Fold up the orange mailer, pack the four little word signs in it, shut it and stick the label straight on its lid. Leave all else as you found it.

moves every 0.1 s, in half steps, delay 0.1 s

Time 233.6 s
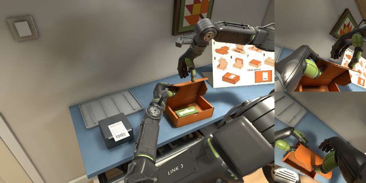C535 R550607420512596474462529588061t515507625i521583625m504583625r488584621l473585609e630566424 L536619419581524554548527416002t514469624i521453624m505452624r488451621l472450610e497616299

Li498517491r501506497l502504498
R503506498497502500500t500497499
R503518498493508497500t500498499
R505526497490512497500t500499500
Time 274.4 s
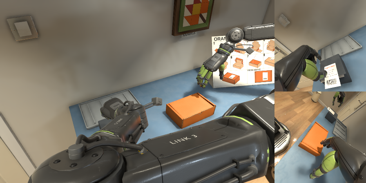C535 R585622434508600504411508456096t515488623i521606624m504606626r487607622l472604602e674558425 L474618373483592534554538425026t515482625i515425626m506456574r490460566l478461560e483550270

hold
hold
hold
hold
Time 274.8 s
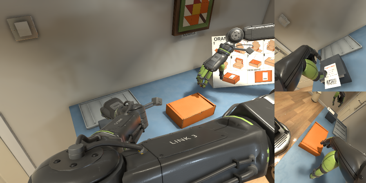C535 R585622434508600504411508456096t515488623i521606624m504606626r487607622l472604602e674558425 L474618373483592534554538425026t515482625i515425626m506456574r490460566l478461560e483550270

hold
hold
hold
hold
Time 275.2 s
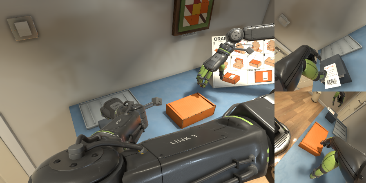C535 R585622434508600504411508456096t515488623i521606624m504606626r487607622l472604602e674558425 L474618373483592534554538425026t515482625i515425626m506456574r490460566l478461560e483550270

hold
hold
hold
hold
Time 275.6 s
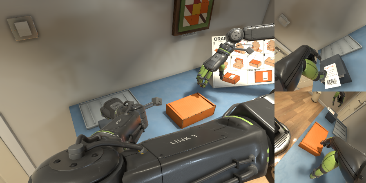C535 R585622434508600504411508456096t515488623i521606624m504606626r487607622l472604602e674558425 L474618373483592534554538425026t515482625i515425626m506456574r490460566l478461560e483550270

hold
hold
hold
hold
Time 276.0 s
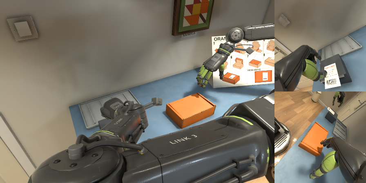C535 R585622434508600504411508456096t515488623i521606624m504606626r487607622l472604602e674558425 L474618373483592534554538425026t515482625i515425626m506456574r490460566l478461560e483550270

hold
hold
L502500496501500502500
L508510480510500508500
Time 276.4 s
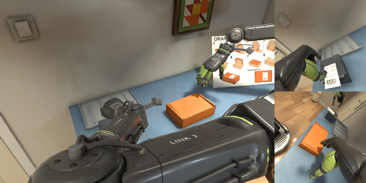C535 R585622434508600504411508456096t515488623i521606624m504606626r487607622l472604602e674558425 L474619373482592534554538425026t515482625i515425626m506456574r490460566l478461560e483550270

L516522464521500512500
L521528456528500515500
L524532451533500516500
L526534447537502518500
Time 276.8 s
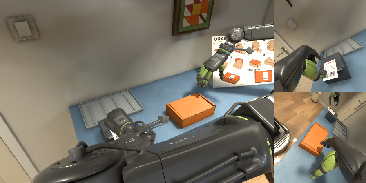C535 R585622434508600504411508456096t515488623i521606624m504606626r487607622l472604602e674558425 L477624364473582551549557434026t515482625i515425626m506456574r490460566l478461560e484551268

L529538443539502521500
L529540443541502523500
L519540467538502520500
L500538503534502517500
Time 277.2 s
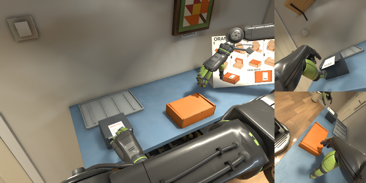C535 R585622434508600504411508456096t515488623i521606624m504606626r487607622l472604602e674558426 L481632355464559572538580454026t515482625i515425626m506456574r490460566l478461560e483565269

L488528525522500511500
L486512532
L490500527
L492498520
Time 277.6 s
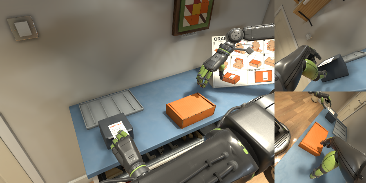C535 R585622434508600504411508456096t515488623i521606624m504606626r487607622l472604602e674558426 L478635361462550578534586462026t515482625i515425626m506456574r490460566l478461560e483576272

L495498511
L500498503501500502500
hold
hold
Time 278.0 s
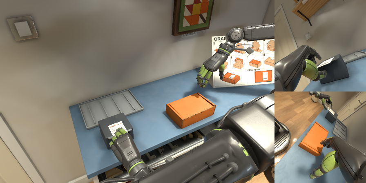C535 R585622434508600504411508456096t515488623i521606624m504606626r487607622l472604602e674558426 L478635362462549578534586463026t515482625i515425626m506456574r490460566l478461560e483577272

hold
hold
Lt500494500i500506500
hold
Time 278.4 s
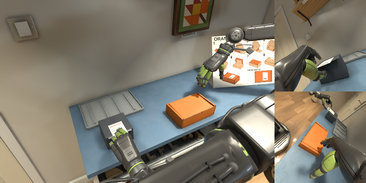C535 R585622434508600504411508456096t515488623i521606624m504606626r487607622l472604602e674558426 L478635362462549578534586463024t515481625i515426626m506456574r490460566l478461560e483577272

Lt500494500i500506500
Lt500495500i500506500
Lt500496500i500506500
Lt500496500i500506500
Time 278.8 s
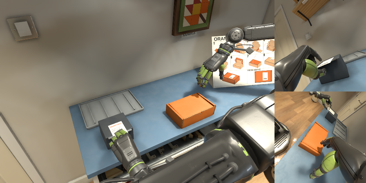C535 R585622434508600504411508456096t515488623i521606624m504606626r487607622l472604602e674558426 L478636362462549578534586462013t515474625i515435626m506456574r490460566l478461560e483577272

Lt499495500i500506500
Lt499495500i500506500
Lt500495500i501507500
Lt500495500i501507500
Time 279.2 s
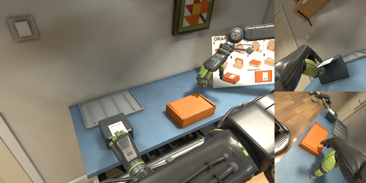C535 R585622434508600504411508456096t515488623i521606624m504606626r487607622l472604602e674558425 L478636362462549578534586462004t515468625i516442626m506456574r490460566l478461560e483577272

Lt500495500i501507500
Lt500495500
Lt500495500
Lt500494500
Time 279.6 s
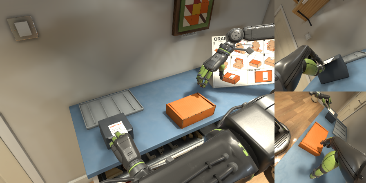C535 R585622434508600504411508456096t515488623i521606624m504606626r487607622l472604602e674558425 L478635362462549578534586463000t515464625i517448626m506456574r490460566l478461560e483576272

Lt500496499i500503499
Lt501491497i502510497m500500498r500500499l501500499
Lt502485494i503516494m500500497r500500497l501500497
Lt502481492i503518492m500500497
